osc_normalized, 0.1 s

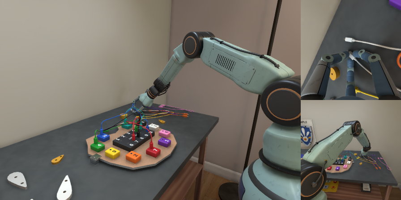R 687 -255 777, 66 11 -74, -73 -13 -67, 12, tips 0 -13 147, 13 6 146, -13 7 146. Base. Camera 34 569 1143, 53 -80 -27, -83 -56 3

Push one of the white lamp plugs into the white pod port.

[-0.001, 0.000, -0.005, 0.000, 0.000, 0.000, 0.86, 0.000, -0.016, 0.004, 0.021, 0.013, -0.001, -0.020, 0.013, -0.001, 0.000, 0.000, 0.000]
